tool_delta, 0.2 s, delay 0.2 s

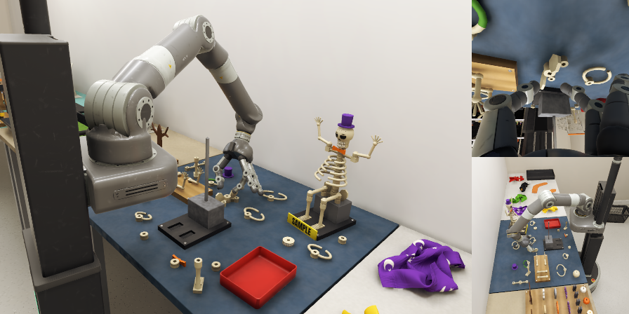R 1 570 1159, -23 85 -48, 86 -5 -51, 39, tips 0 -32 176, 30 119 162, 0 30 178, -30 119 162. Base. Camera 636, 2 37 93, 100 -5 0

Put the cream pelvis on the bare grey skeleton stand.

R518499528501501500501t500500500i500502498m500500500r500502498
